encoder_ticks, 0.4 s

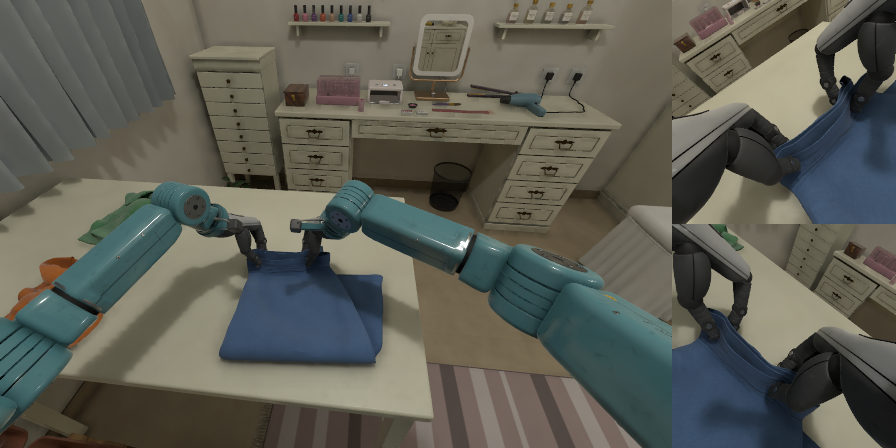R joints 75 11 -71 69 51 -62 56, 614 17 826, -19 29 -94, 98 12 -16, 0, tips 16 37 123, 22 53 125, 8 53 125. L joints 65 23 -47 71 57 -71 18, 625 131 826, -24 -20 -95, -93 31 17, 0, tips 18 -39 124, 21 -56 126, 8 -52 125. Torso joints 243. Base. Head -5 41. Camera 178 -7 1306, 75 -7 -65, -9 -100 0
2903,2178,1237,2838,2627,1339,2683,0,16,37,123,22,53,125,8,53,125,2787,2313,1510,2851,2693,1246,2255,0,18,-39,124,21,-56,126,8,-52,125,243,0,0,2048,1990,2513

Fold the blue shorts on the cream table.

2898,2165,1240,2798,2638,1353,2658,0,20,73,104,18,28,111,5,40,118,2794,2295,1508,2805,2698,1254,2233,0,21,-75,104,19,-29,112,5,-40,118,243,0,0,2048,1990,2513
